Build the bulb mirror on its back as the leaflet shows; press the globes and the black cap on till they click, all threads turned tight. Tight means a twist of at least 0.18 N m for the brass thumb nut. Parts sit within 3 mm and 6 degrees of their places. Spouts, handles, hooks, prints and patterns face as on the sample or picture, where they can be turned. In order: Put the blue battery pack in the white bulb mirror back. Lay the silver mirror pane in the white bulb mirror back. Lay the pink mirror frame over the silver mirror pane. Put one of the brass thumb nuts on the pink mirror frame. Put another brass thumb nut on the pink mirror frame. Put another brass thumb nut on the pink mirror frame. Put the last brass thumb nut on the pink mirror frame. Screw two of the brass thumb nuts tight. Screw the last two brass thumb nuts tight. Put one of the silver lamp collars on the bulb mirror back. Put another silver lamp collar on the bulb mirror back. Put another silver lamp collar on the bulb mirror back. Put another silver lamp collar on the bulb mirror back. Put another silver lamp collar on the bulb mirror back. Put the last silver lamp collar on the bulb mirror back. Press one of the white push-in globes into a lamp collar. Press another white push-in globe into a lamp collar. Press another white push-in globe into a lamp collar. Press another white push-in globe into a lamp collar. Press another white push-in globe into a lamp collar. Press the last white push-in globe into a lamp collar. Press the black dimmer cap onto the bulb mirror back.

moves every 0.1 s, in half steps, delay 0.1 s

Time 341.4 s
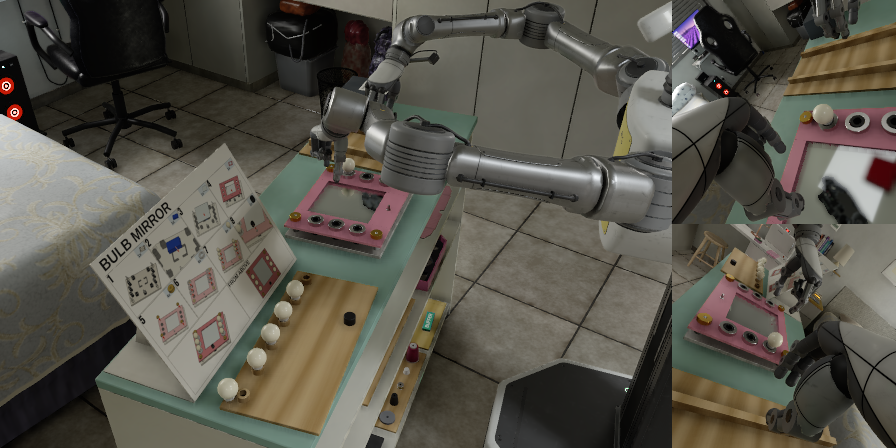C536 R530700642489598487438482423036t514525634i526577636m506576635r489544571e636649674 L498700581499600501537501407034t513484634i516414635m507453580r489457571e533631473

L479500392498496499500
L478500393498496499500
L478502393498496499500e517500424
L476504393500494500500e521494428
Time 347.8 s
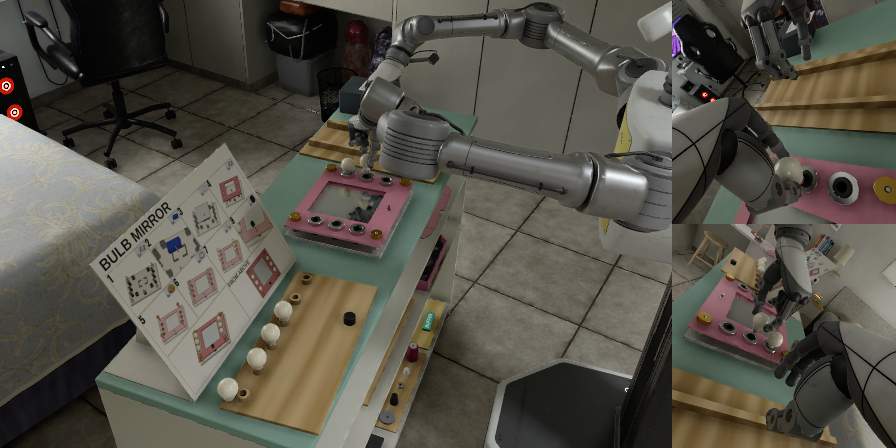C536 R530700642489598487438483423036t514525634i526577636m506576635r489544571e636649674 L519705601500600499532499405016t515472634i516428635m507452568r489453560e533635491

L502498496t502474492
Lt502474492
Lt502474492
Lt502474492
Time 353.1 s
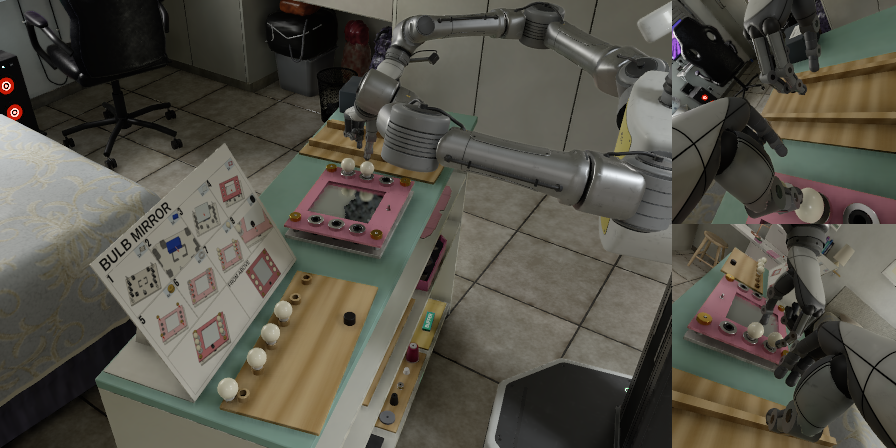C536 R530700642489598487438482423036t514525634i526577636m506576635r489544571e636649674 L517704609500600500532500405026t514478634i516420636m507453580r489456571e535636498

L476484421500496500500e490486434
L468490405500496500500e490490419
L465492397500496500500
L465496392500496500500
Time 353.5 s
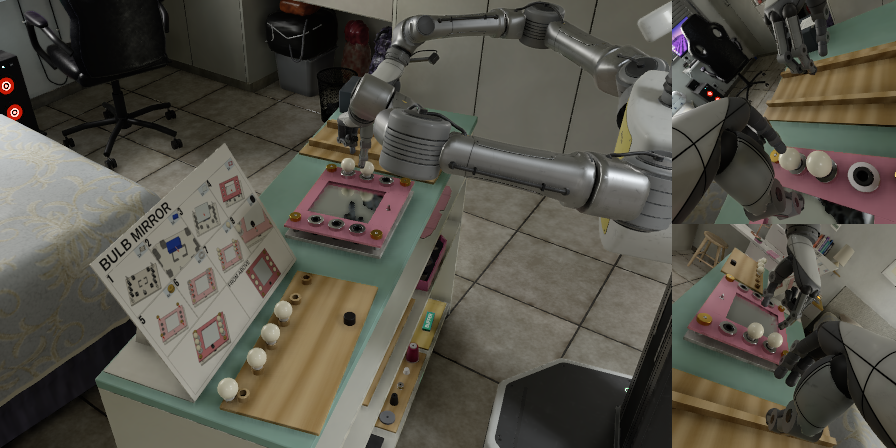C536 R530699642489598487438482423036t514525634i526577636m506576635r489544571e636649674 L512701595500600500534500406034t513484634i516415636m507453580r489456571e533632484

L465496392498496499500
L467496393498496499500e507492416
L466496395498496499500e512490420
L466498395500496500500e515496419
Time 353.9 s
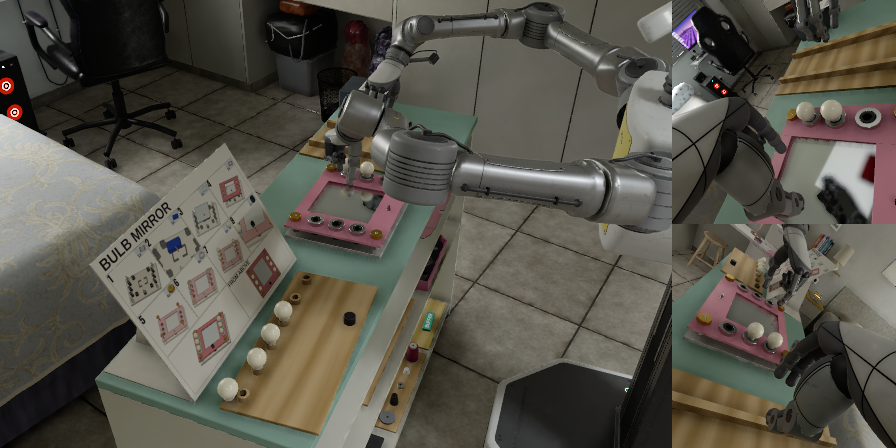C536 R530700642489598487438482423036t514525634i526577636m506576635r489544571e636649674 L505701573499600500537500407034t513484634i516415636m507453580r489456571e533631464

L465500392501496498500e517496422
L465502392499496497500
L467502393498496499500
L466502395498494499500
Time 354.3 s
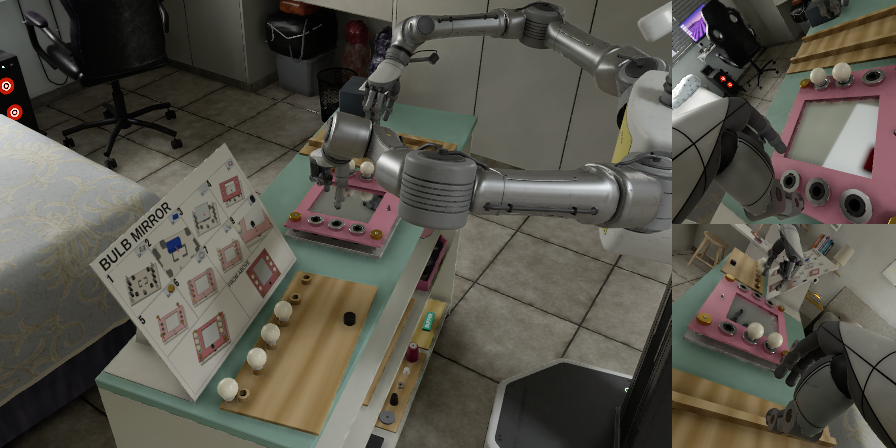C536 R530700642489598487438483423036t514525634i526577636m506576635r489544571e636649674 L497701551500600501539501408034t513484634i516415636m507453580r489456571e537630446

L464502394
L466504395500496500500e527498444
L466506395500496500500
L466506395500496500500
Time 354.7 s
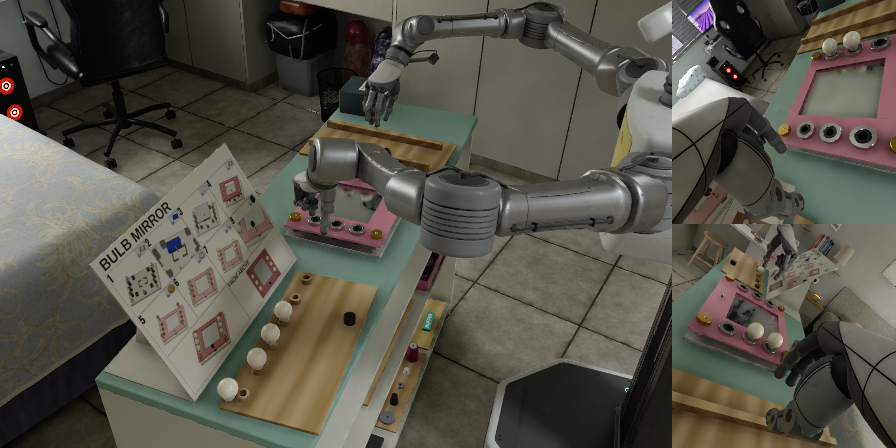C536 R530700642489598487438483423036t514525634i526577636m506576635r489544571e636649674 L490702529500600500542500409034t513484634i516415636m507453580r489456571e543630432

L466508395498496499500
L465510397497494501500
L465512397e522506466
L467516397500496500500e517510472
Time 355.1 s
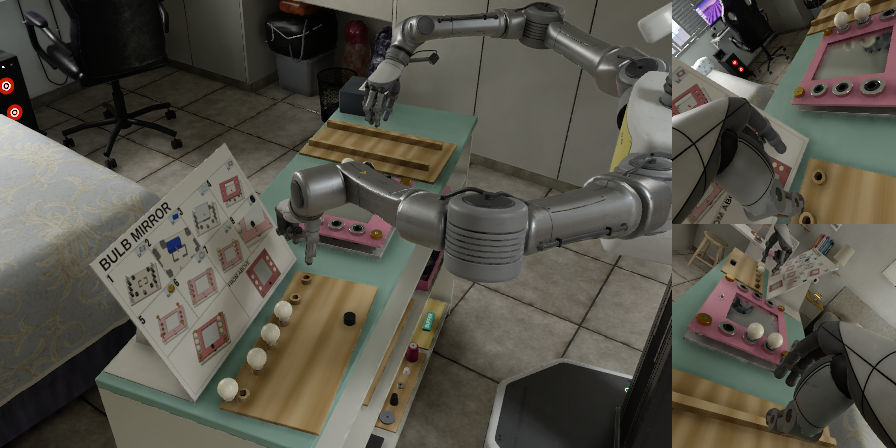C536 R530700642489598487438483423036t514525634i526577636m506576635r489544571e636649674 L482704507500600500545500411034t513484634i516415636m507453580r489456571e550631421

L470518405500496500500e514510478
L475524423
L483526446498498499500
L493524471498498499500
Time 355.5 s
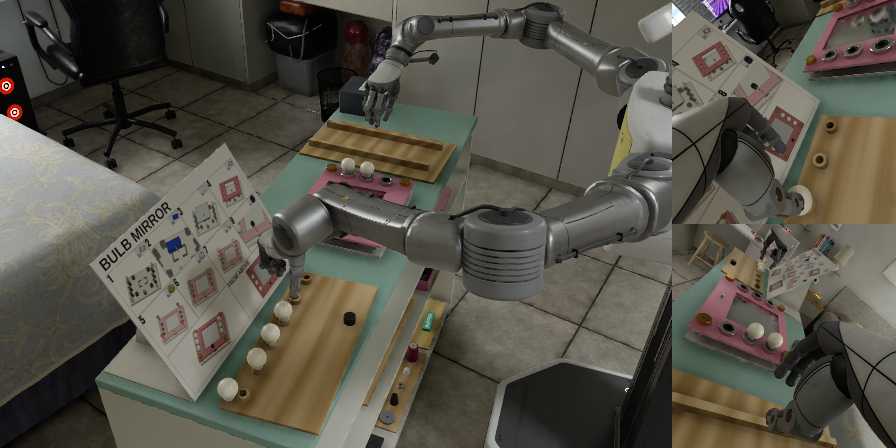C536 R530700642489598487438483423036t514525634i526577636m506576635r489544571e636649674 L475708488500600501548501412034t513484634i516415636m507453580r489456571e554633415

hold
L501500498
hold
hold
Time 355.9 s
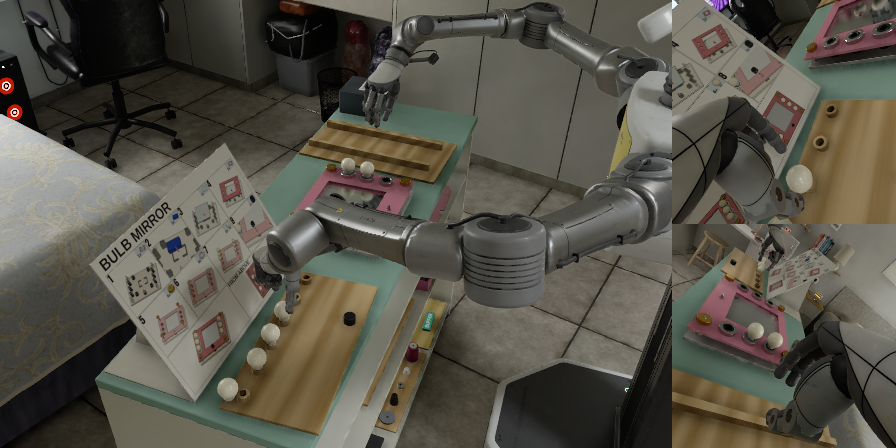C536 R530700642489598487438483423036t514525634i526577636m506576635r489544571e636649674 L474711484500600500548500412034t513484634i516415636m507453580r489456571e554634414

hold
hold
L503496503
hold
L503498503
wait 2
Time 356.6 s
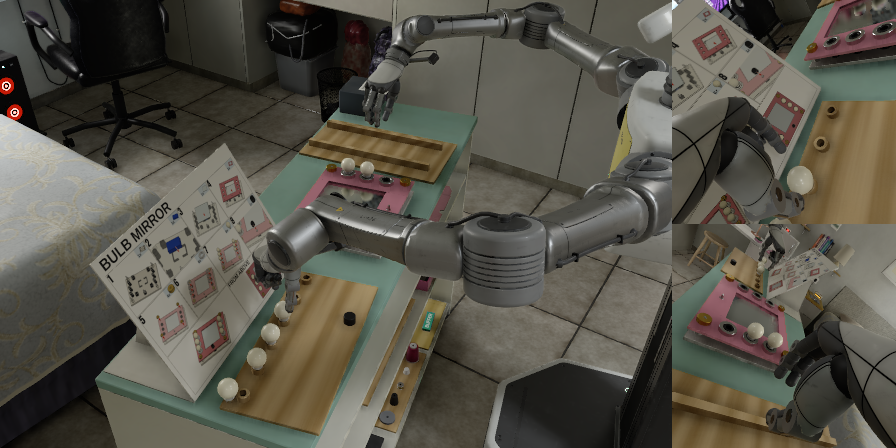C536 R530700642489598487438483423036t514525634i526577636m506576635r489544571e636649674 L474711485500600500548500412034t513484634i516415636m507453580r489456571e554634414

L503508499t501496500i500502500
L503520499t501493500i500505500
L503526499i500506500
L502528501t501495500i500506500
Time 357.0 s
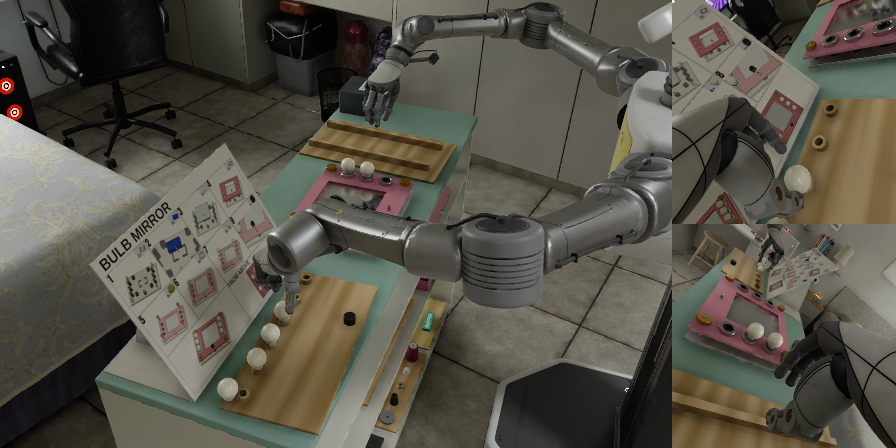C536 R530700642489598487438483423036t514525634i526577636m506576635r489544571e636649674 L474713485500600500548500412030t513481634i516417636m507453580r489456571e553635414

L503522499t501497500i500506500
L503514499t501497500i500506500
L503506499t501496500i500506500
Lt501496500i500506500
